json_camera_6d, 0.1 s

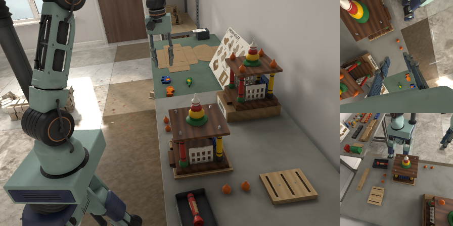R -27 -216 1074, 11 83 55, -99 7 9, 48. Base. Camera 765, -10 -83 -55
{"arm": {"position": [-0.027, -0.216, 1.074], "rotation": [-0.033, 0.554, -0.832, -0.994, 0.070, 0.086], "gripper": 0.048}, "base": [0.000, 0.000, 0.000]}

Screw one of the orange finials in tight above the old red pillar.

{"arm": {"position": [-0.041, -0.196, 1.130], "rotation": [0.132, 0.542, -0.830, -0.985, 0.163, -0.051], "gripper": 0.048}, "base": [0.000, 0.000, 0.000]}
